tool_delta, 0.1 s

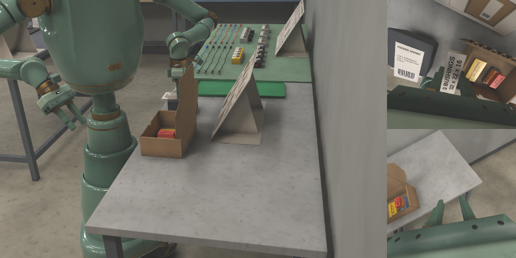R -388 580 1217, 60 74 -31, -48 2 -88, 36. L -83 669 1643, -1 100 -1, -6 -1 -100, 35. Base. Camera 805, -2 45 89, 100 4 0

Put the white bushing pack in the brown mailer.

R500500500500500500500 L483563507499500511486 B500500500
